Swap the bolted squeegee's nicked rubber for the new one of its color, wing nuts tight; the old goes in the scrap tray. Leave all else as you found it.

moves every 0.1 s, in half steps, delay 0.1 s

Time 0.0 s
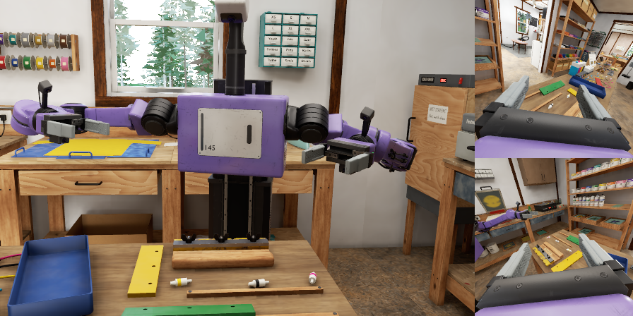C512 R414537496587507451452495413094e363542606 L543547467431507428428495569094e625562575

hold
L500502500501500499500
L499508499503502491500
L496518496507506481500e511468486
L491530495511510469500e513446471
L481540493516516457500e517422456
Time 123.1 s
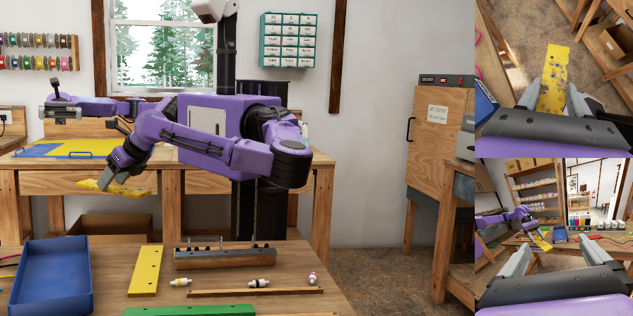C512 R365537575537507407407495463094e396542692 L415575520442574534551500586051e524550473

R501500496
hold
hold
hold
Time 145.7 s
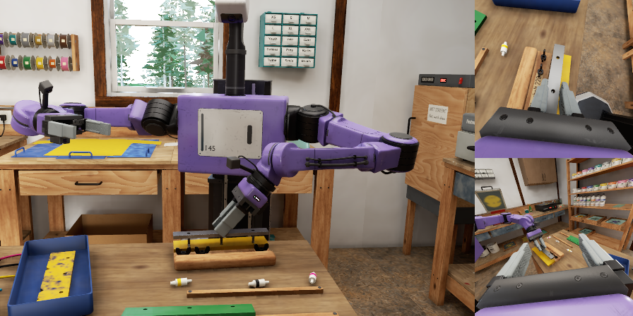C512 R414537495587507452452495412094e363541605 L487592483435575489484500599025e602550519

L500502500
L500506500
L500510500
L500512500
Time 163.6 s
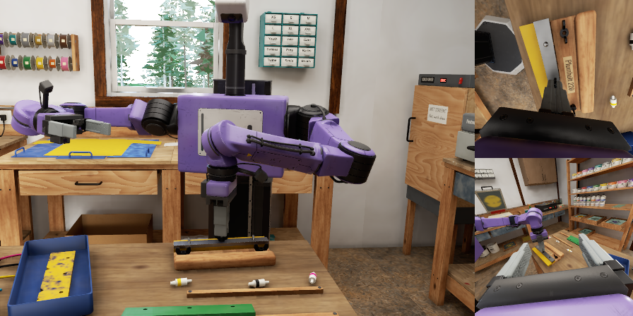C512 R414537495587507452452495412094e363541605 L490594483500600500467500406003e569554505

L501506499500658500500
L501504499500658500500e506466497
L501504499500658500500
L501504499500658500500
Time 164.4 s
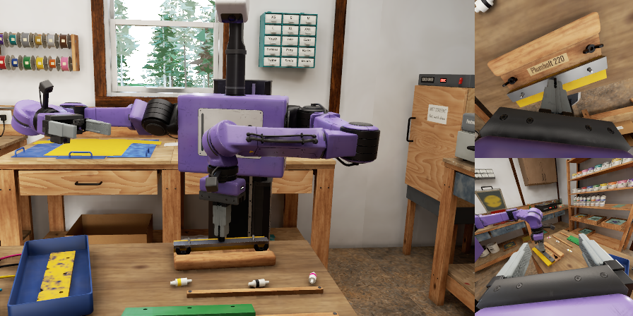C512 R415537495587507452452495412094e363541605 L490594483500600500414500551003e571541504

L499504499499660501500
L499504499499660501500
L499504499499660501500
L499504499499658501500e499476501
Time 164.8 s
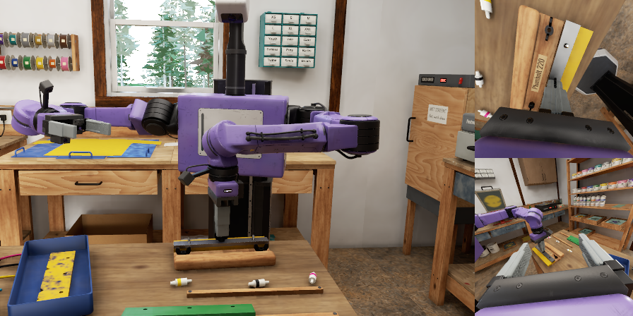C512 R415537495587507452452495412094e363541605 L490594483500600500485500599003e571536504

L499504499499658501500
L499504499500658500500
L499502499500660500500
L500502500500660500500
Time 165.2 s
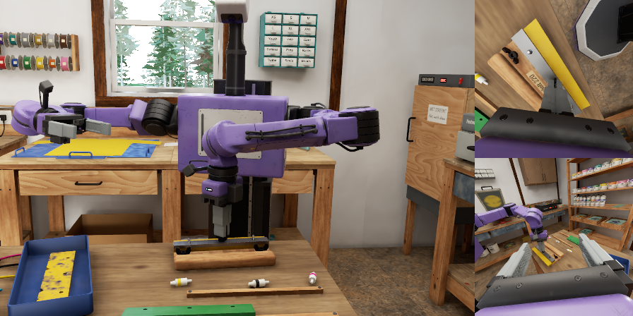C512 R415537495587507452452495412094e363541605 L490594483500600500567500574003e571532504

L500500500500658500500e499484501
L500500500500658500500
L500500500500650500500
L500500500500610500500
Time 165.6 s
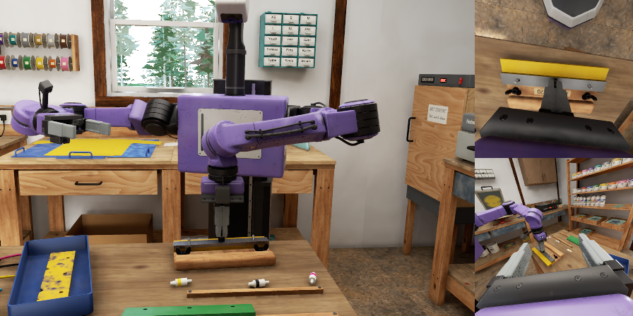C512 R414537495587507452452495412094e363541605 L490594483500600500600500495003e570528504

L500500500500562500500
hold
hold
hold
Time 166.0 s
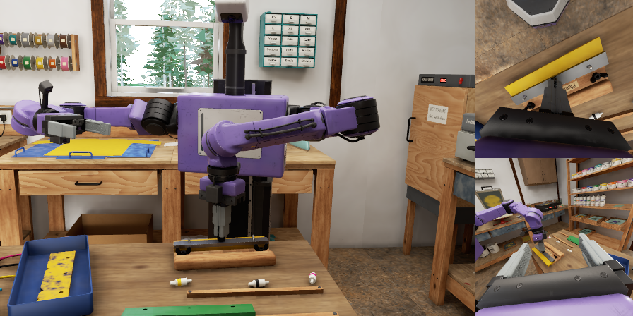C512 R414537495587507452452495412094e363541605 L490594483500600500586500449003e570526504

hold
L500500500500450500540
L500500500500400500500
L500500500500362500500
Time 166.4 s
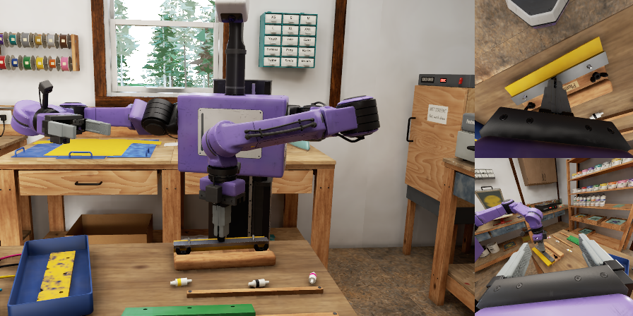C512 R414537495587507452452495412094e363541605 L490594483500600500588500453005e570526504

L500500500500346500500e507522498
L500500500500342500500
L500500500500340500500
L500500500500340500500
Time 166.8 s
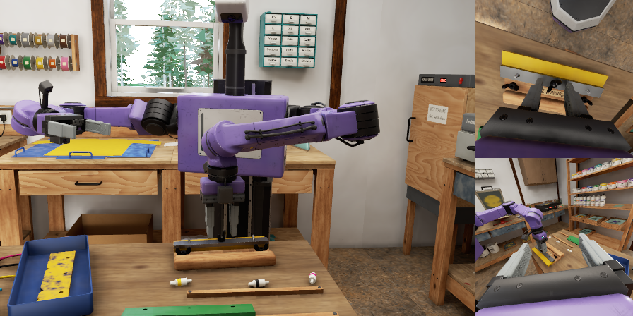C512 R414537495587507452452495412094e363541605 L490594483500600500595500531043e570529504

L500500500500340500500e507530498
L501500501500340500500
L500500500500340500500
L500500500500340500500
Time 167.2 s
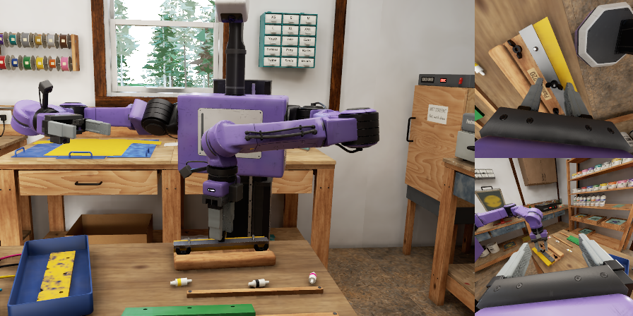C512 R414537495587507452452495412094e363541605 L490594483500600500535500594043e571534504

L500500500500340500500
L500500500500340500500e501534499
L500500500500340500500
L503500500500340500500
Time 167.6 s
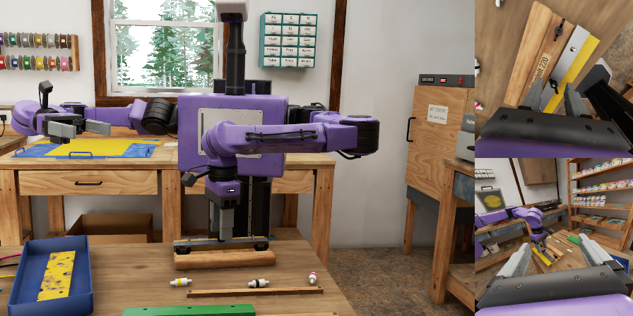C512 R414537495587507452452495412094e363541605 L489594483500600500449500586043e571538504

L503500500500340500500
L500500500500340500500e500540503
L500500500500340500500
L500502500501340499500
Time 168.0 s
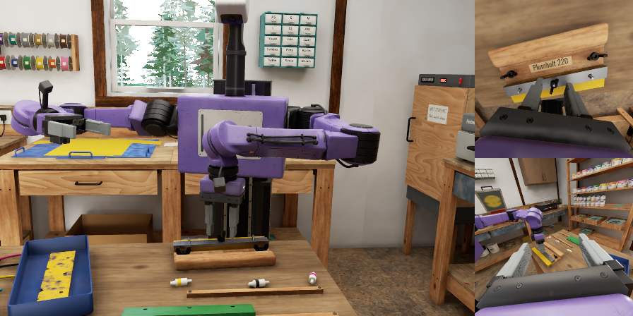C512 R414537495587507452452495412094e363542605 L490594483500600500401500513043e571544504

L500502500501340499500
L500500500500340500500
L500500500500340500500
L500500500500340500500
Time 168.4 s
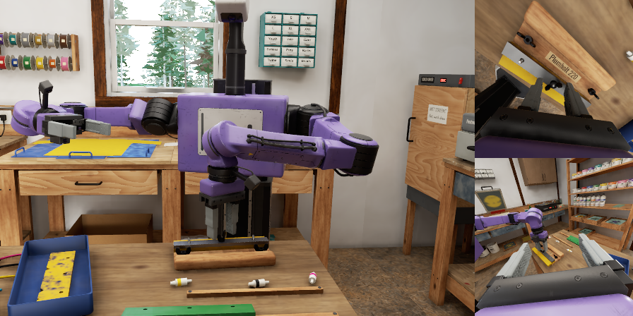C512 R414537495587507452452495412094e363541605 L490594483500600500428500431043e570550504

L500500500500340500500e486544506
L500500500501340499500
L501500501501340499500
L501500501500340500500
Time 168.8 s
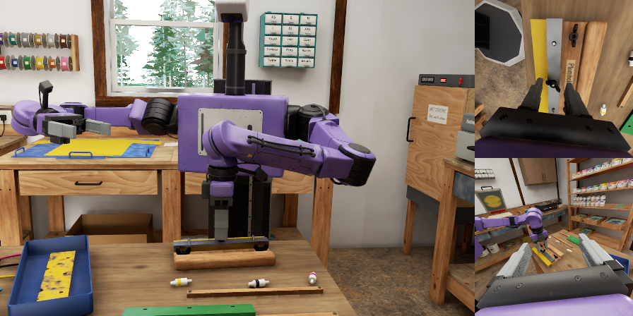C512 R414537495587507452452495412094e363541605 L490594483500600500509500400043e569557505

L501500501500348500500
L500500500500390500500
L500500500500438500500
hold
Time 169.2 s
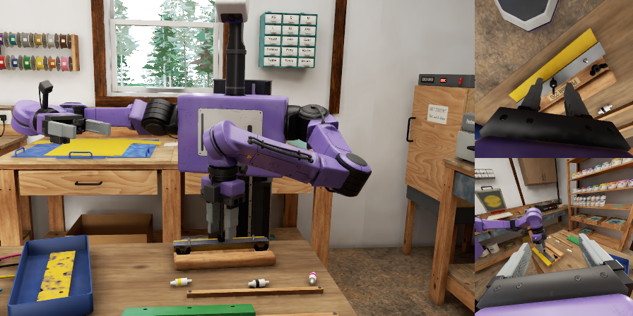C512 R414537495587507452452495412094e363541605 L490594483500600500580500440043e567563507

hold
hold
hold
L500500500500508500460
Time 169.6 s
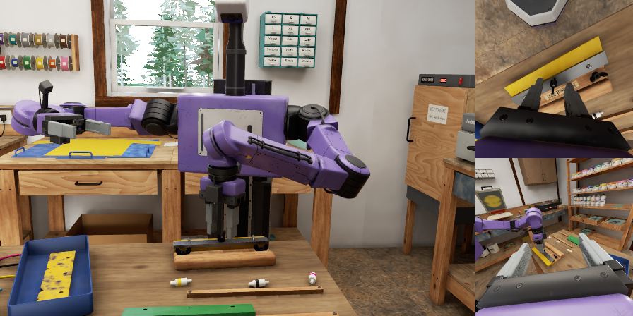C512 R414537495587507452452495412094e363541605 L490594483500600500586500449043e567564507

L500500500500524500460
L500502500500564500460
L500502500500606500500
L500504500500636500500
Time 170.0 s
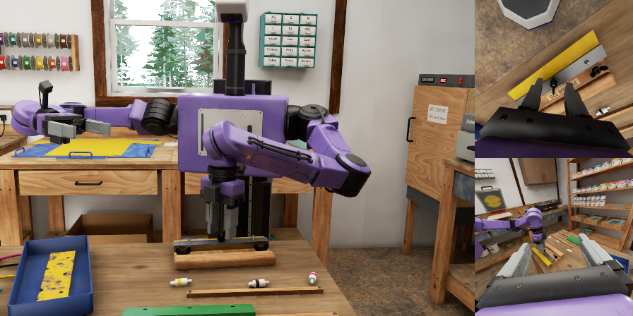C512 R414537495587507452452495412094e363541605 L490594483500600500574500433041e567563507

L500502500500650500474
L500504500500656500500
L500504500500658500500
L500504500500658500500
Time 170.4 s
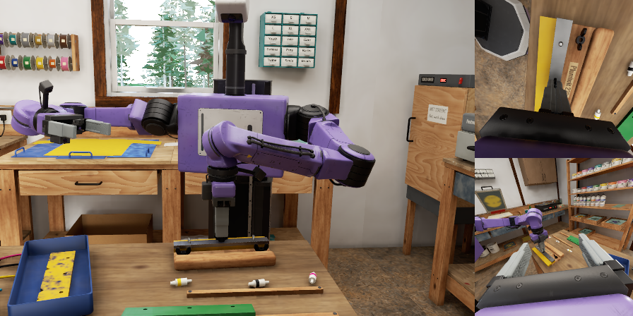C512 R415537495587507452452495412094e363541605 L490595483500600500500500400003e569557505

L500504500500658500500e510466496
L501504499500658500500
L501504499500658500500
L501504499500658500500
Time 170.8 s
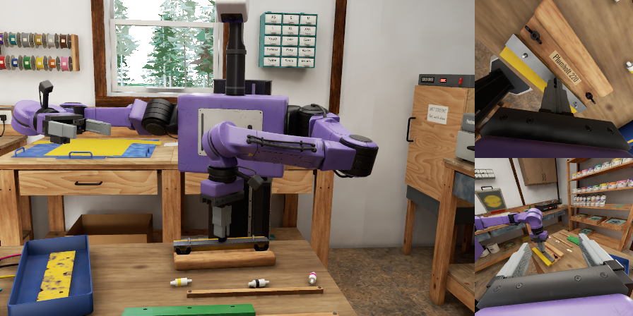C512 R415537495587507452452495412094e363541605 L490595483500600500423500437003e570550504

L501502499500658500500
L500502500500658500500
L499502499500658500500e501470499
L499502499500658500500
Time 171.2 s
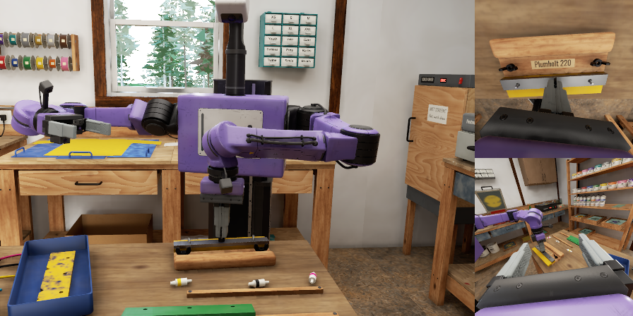C512 R415537495587507452452495412094e363541605 L490595483500600500402500520003e571544504

L499502499499660501500
L499502499499660501500
L499502499499660501500
L499502499499658501500
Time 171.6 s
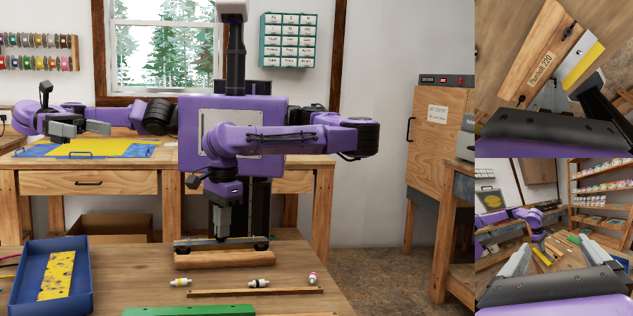C512 R415537495587507452452495412094e363541605 L490595483500600501454500589003e571539504

L499502499499658501500e501476501
L499502499499658501500
L499502499499658501500
L497502500500658500500
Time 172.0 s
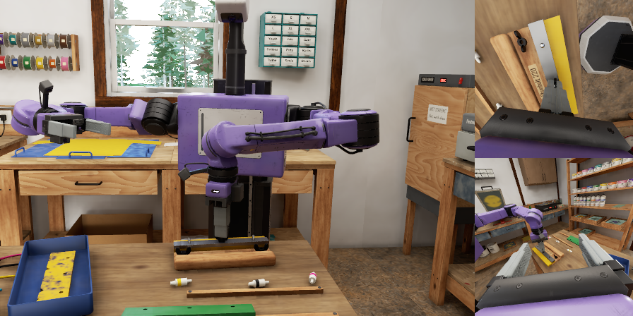C512 R415537495587507452452495412094e363541605 L490595483500600500539500592003e571534504

L499500501500660500500
L499500501500660500500e496482502
L499498501500660500500
L499498501500658500500
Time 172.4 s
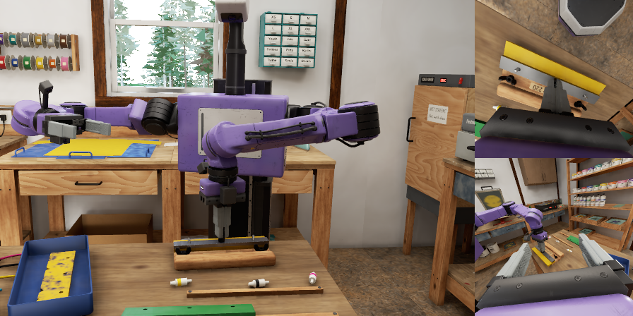C512 R415537495587507452452495412094e363541605 L490595483500600500596500527003e570529504

L499498501500650500500
L500498500500610500500
hold
hold
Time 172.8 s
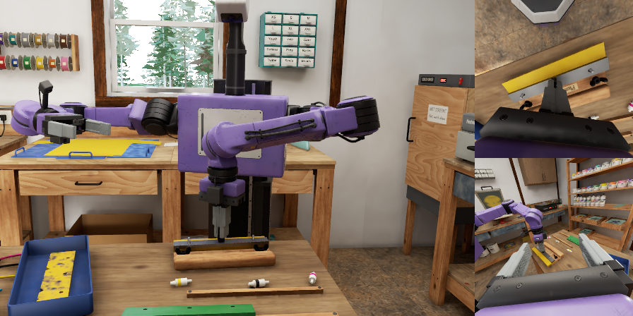C512 R414537495587507452452495412094e363541605 L490595483500600500589500454003e570526504

hold
hold
hold
L500498500500450500540
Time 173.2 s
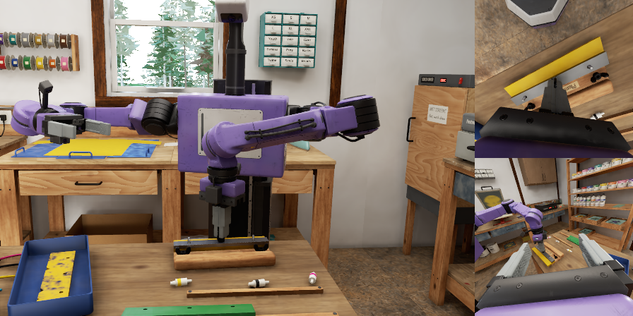C512 R414537495587507452452495412094e363541605 L490595483500600500586500449003e570526505

L500498500500400500500
L500498500500362500500e503522497
L500500500500348500500
L500500500500342500500
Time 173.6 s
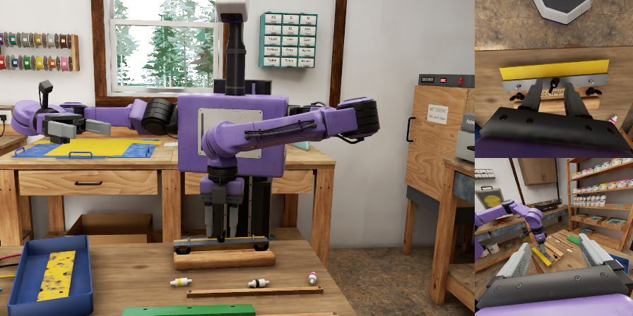C512 R414537495587507452452495412094e363541605 L490595483500600500600500498043e570527504

L500500500500340500500
L500500500500340500500
L500500500500340500500e503532497
L500500500500340500500
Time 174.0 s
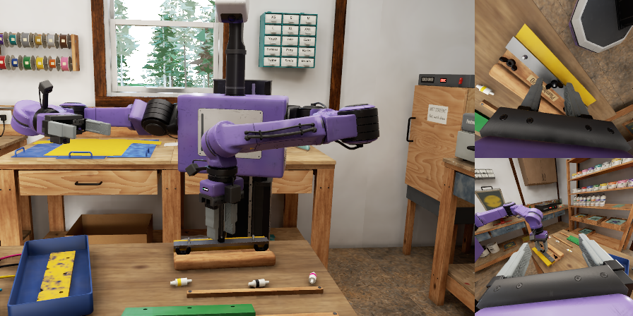C512 R414537495587507452452495412094e363541605 L490595483500600500564500577043e570531504

L501502501500340500500
L500500500500340500500
L501500501500340500500
L500500500500340500500
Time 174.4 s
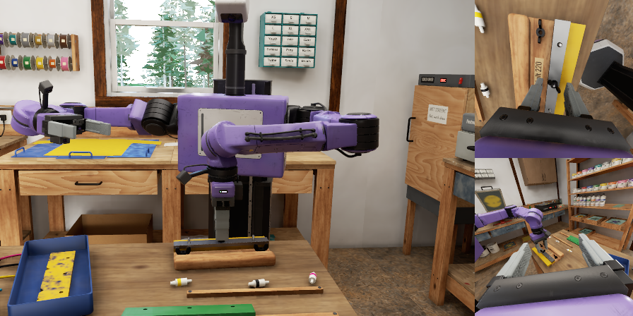C512 R414537495587507452452495412094e363541605 L490595483500600500480500598043e571536504

L500500500500340500500
L500500500500340500500e501538501
L500500500500340500500
L501500501500340500500
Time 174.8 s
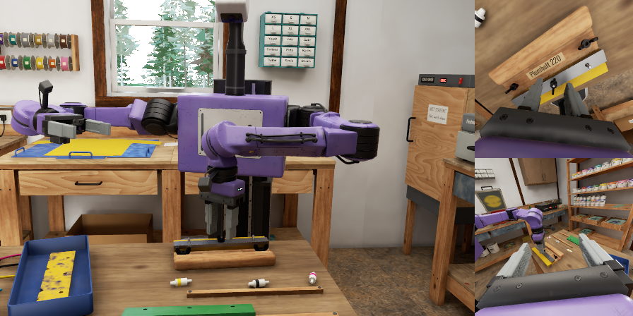C512 R414537495587507452452495412094e363541605 L489594483500600500411500545043e571541504

L500502500499340499500
L500500500499340499500
L500500500500340500500
L500500500500340500500
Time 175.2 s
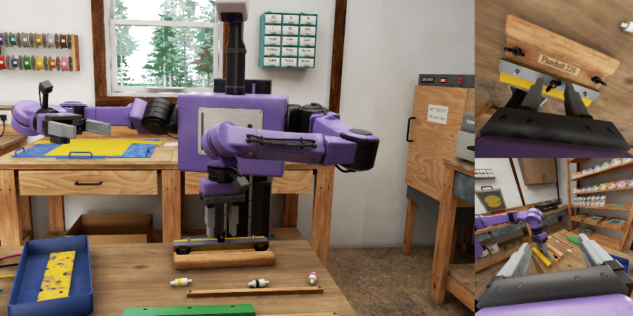C512 R414537495587507452452495412094e363541605 L490595483500600500409500459043e571546504

L501500501500340500500e493542504
L500500500500340500500
L500500500500340500500
L500500500500340500500
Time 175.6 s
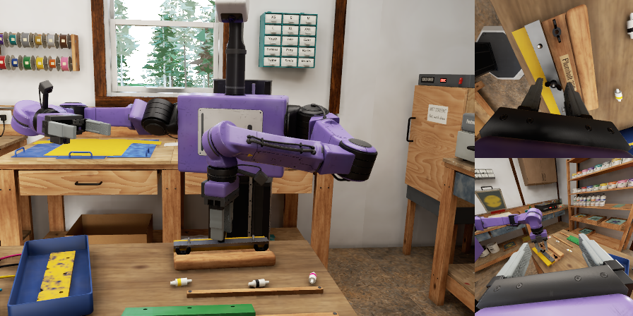C512 R414537495587507452452495412094e363541605 L490595483500600500476500403043e570553505

L500500500500340500500
L501500501500340500500
L500500500500348500500e483548512
L500500500500390500500
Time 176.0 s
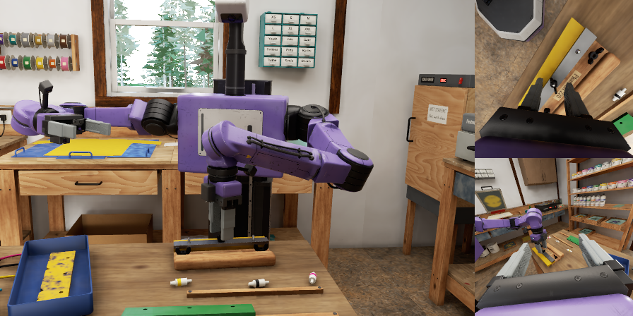C512 R414537495587507452452495412094e363541605 L490594483500600500561500421043e568559506

L500502500501438501500
hold
hold
hold
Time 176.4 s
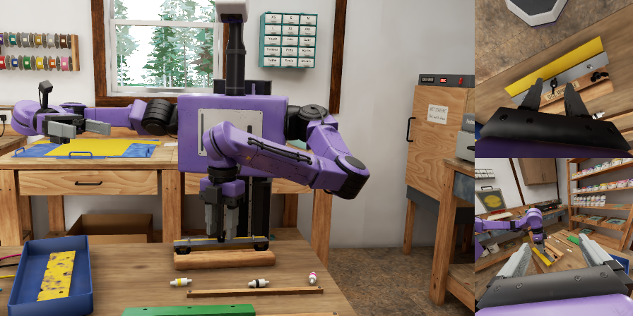C512 R414537495587507452452495412094e363541605 L490595483500600500586500448043e566564507

hold
L500500500499508499460
L500500500499522499460
L500500500500564500471
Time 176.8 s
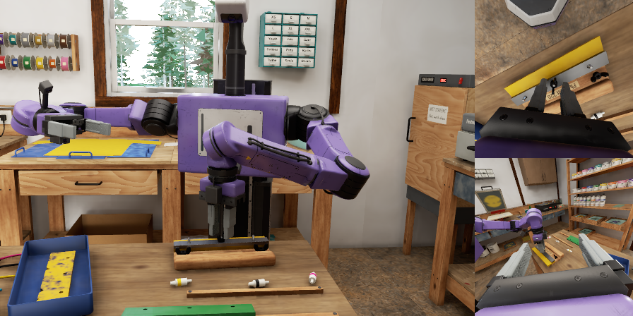C512 R414537495587507452452495412094e363541605 L490595483500600500585500447014e566564507

L500502500500606500500
L500502500500636500500
L501504499500650500500
L501504499500654500500
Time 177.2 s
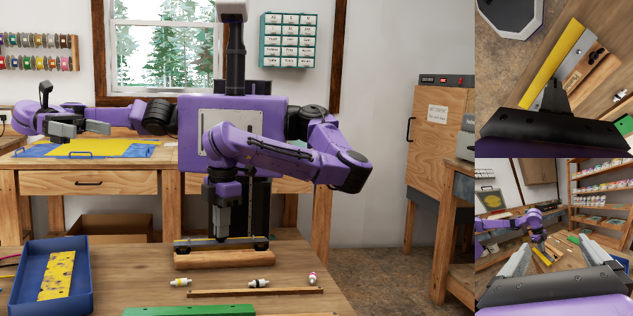C512 R415537495587507452452495412094e363541605 L489595483500600500543500410003e568561506

L501504499500656500500
L501504499500658500500
L501504499500658500500
L501504499500658500500
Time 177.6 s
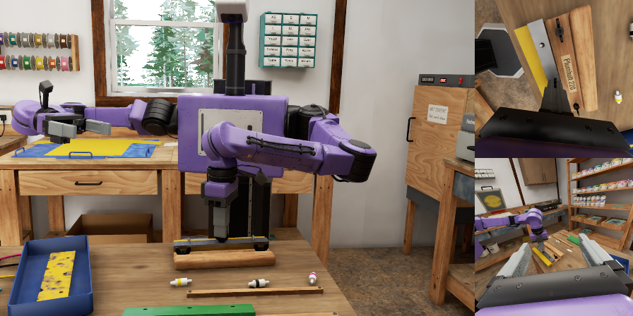C512 R415537495587507452452495412094e363541605 L489595483500600500458500409003e569554505

L501504499499656501500e508466497
L501504499499656501500
L500504497499658501500
L500504497500658500500
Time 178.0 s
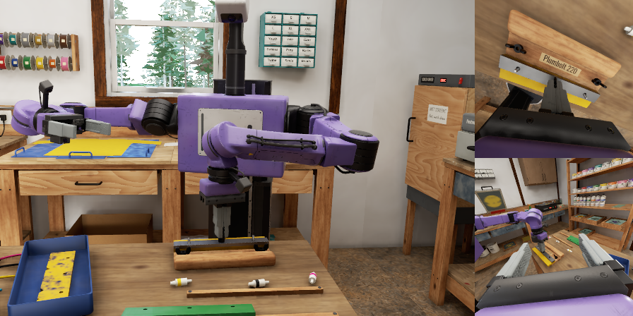C512 R415537495587507452452495412094e363541605 L490595483500600500403500474003e571547504

L500504497499658499500
L500504497499658499500e501468499
L500504497499658501500
L500504497499658501500
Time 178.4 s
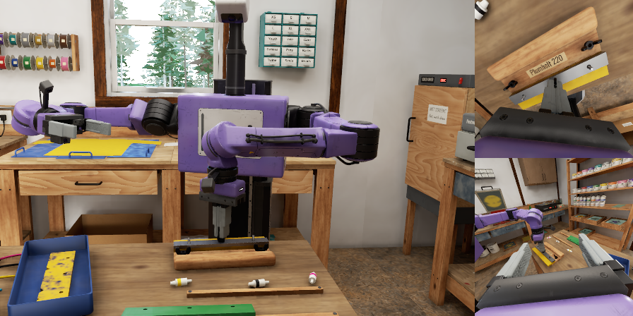C512 R415537495587507452452495412094e363541605 L490595483500600500419500558003e571541504

L499504499499658501500
L499504499499658501500
L499504499499658501500e497480500
L499502499499658501500
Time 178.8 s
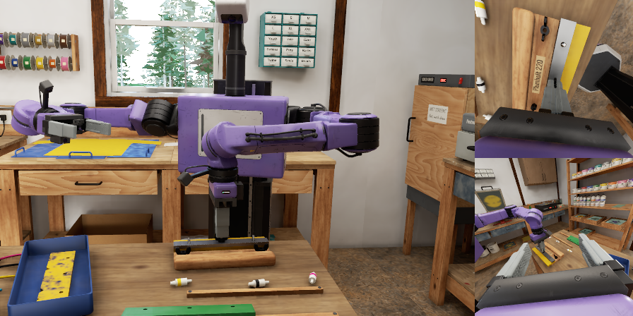C512 R415537495587507452452495412094e363542605 L490595483500600500493500600003e571536504

L499500499499656501500
L499500499500656500500
L497498500500658500500
L497498500500658500500
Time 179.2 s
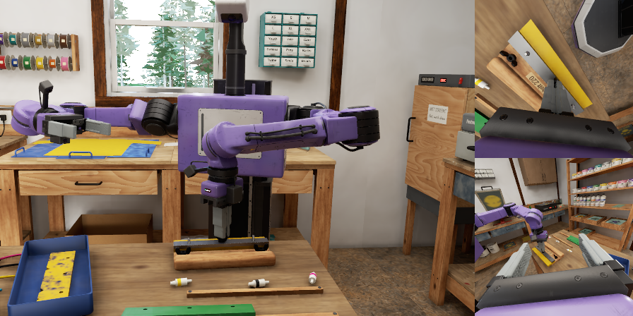C512 R415537495587507452452495412094e363541605 L490595483500600500572500569003e571532504

L499498501500650500500
L500498500500608500500e499488501
L500498500500562500500
hold
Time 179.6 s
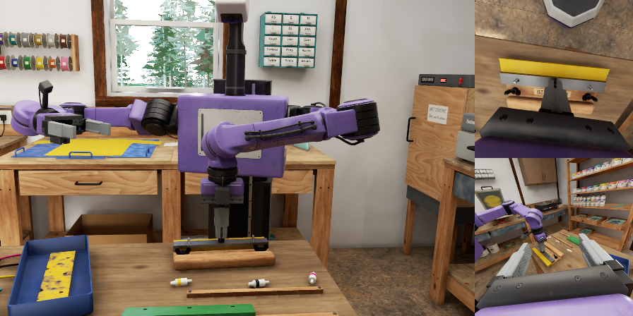C512 R414537495587507452452495412094e363541605 L490595483500600500600500501003e570528504

hold
hold
hold
L500498500500450500540
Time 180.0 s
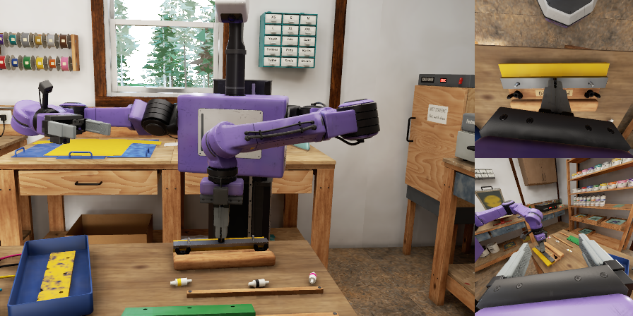C512 R414537495587507452452495412094e363541605 L490595483500600500600500495003e570528504

L500498500500400500500
L501498501500360500500
L501500501500346500500e503526497
L500500500500342500500
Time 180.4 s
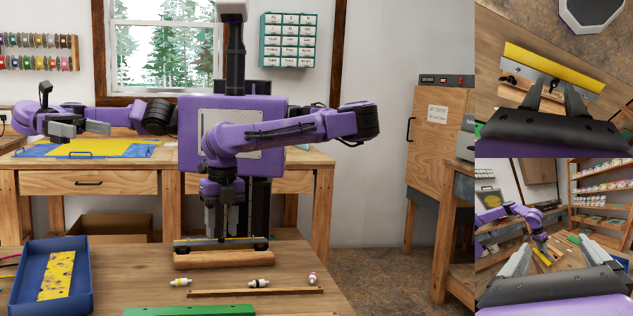C512 R414537495587507452452495412094e363541605 L490595483500600500589500546043e570529504

L500502500501340501500
L500500500500340500500
L500500500500340500500
L501500501500340500500e501530499
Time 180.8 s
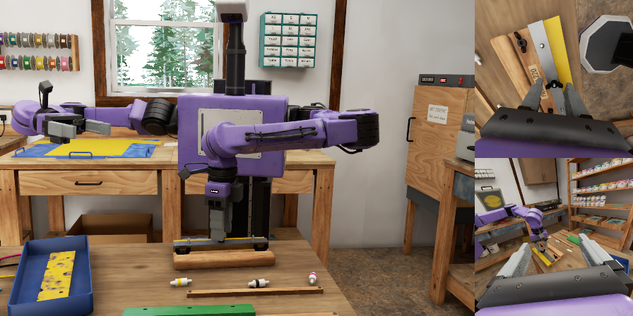C512 R414537495587507452452495412094e363541605 L490595483500600500520500598043e571534504

L500500500500340500500
L500500500500340500500
Re500498500 L500500500500340500500e500536500
L500500500500340500500
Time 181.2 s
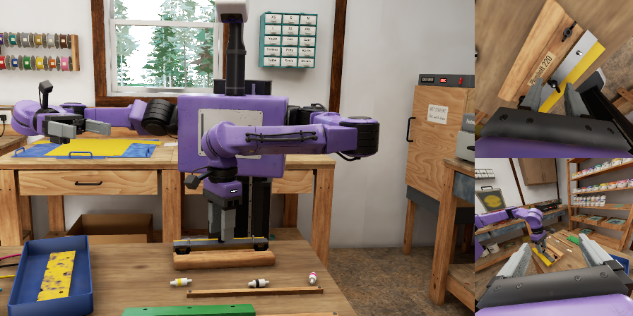C512 R414537495587507452452495412094e363541605 L490595483500600500436500577043e571538504

L501502501500348500500
L501500499500390500500
L500500500500438500500
hold
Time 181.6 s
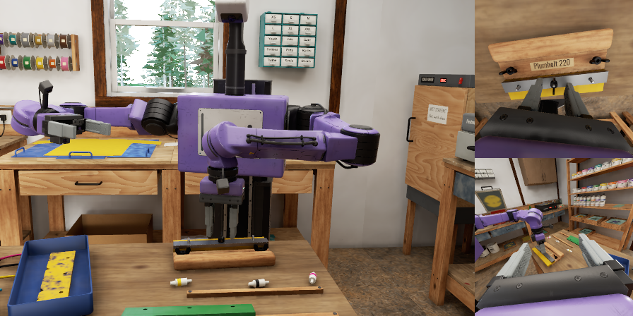C512 R414537495587507452452495412094e363541605 L490595483500600500401500511043e571544504

hold
hold
hold
L501500501500500500460
L501500501500500500460
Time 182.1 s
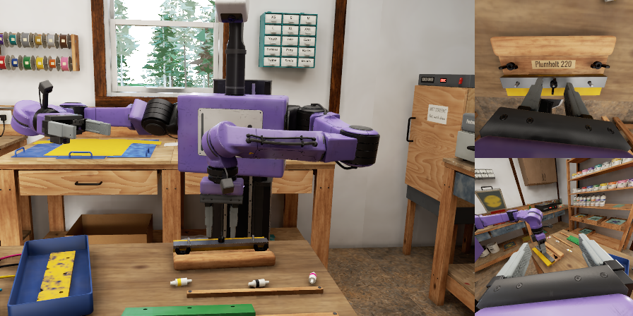C512 R414537495587507452452495412094e363541605 L489595483500600500400500505043e571544504

L500500500500500500465
hold
L501504499500510500500
L501510499500524500500
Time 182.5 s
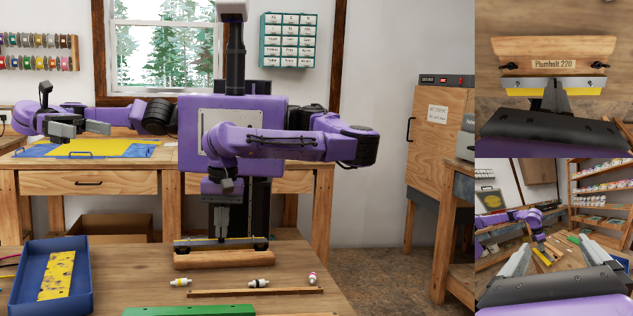C512 R414537495587507452452495412094e363541605 L490595483500600500400500505003e571544504

L501514499500538500500
L501520499499548499500
L501522499499552499500
L501524499499554499500
